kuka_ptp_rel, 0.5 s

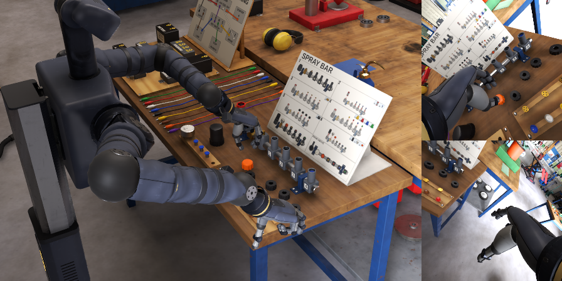R joints 43 124 -68 130 84 -24 20, 335 -469 1021, 0 0 -100, 100 1 0, 96, tips 15 -12 123, 24 105 124, 6 106 125, -10 40 66, -22 39 59. L joints 76 19 -90 109 38 -84 82, 505 -29 971, 3 -1 -100, -98 17 -3, 25, tips 15 -27 124, 24 -66 126, 6 -67 126, -10 -40 66, -21 -39 60. Torso joints 742. Base. Camera -232 -1348 1985, 35 76 -55, 89 -45 -5

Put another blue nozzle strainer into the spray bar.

R: PTP_REL {A1 0.01, A2 0.04, A3 0.09, A4 -0.01, A5 0.20, A6 -0.07, A7 -0.13}
L: PTP_REL {A1 -4.86, A2 14.66, A3 -3.65, A4 17.64, A5 -7.32, A6 -6.18, A7 10.37}
